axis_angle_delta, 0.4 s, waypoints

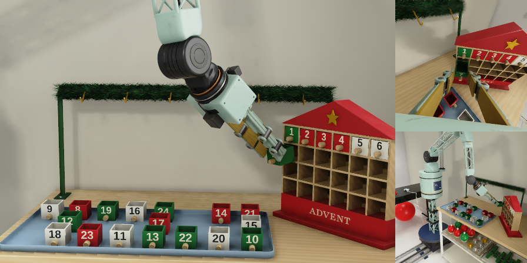R 908 98 186, 57 50 -65, 66 -75 0, 43. Base. Camera 796 -1362 448, -4 99 -15, 100 4 1

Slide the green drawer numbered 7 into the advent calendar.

position: 1.1 0.9 0.0; rotation: -0.58 0.69 -0.44 1.0; gripper: 3.3
base: 0.0 0.0 0.0
